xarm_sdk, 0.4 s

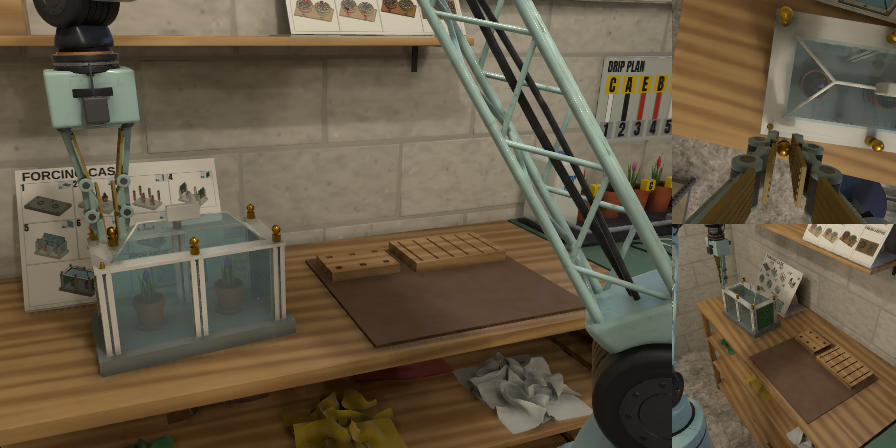R 809 85 257, -2 -1 -100, -56 -83 2, 15. Camera 74 658 550, 47 -83 -32, -87 -49 1
arm.set_servo_cartesian([809.0, 84.6, 256.7, 178.8, 0.5, -34.0])
arm.set_gripper_position(73)

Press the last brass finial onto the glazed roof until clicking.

arm.set_servo_cartesian([826.0, 96.5, 233.8, 180.0, 0.0, -33.9])
arm.set_gripper_position(1)
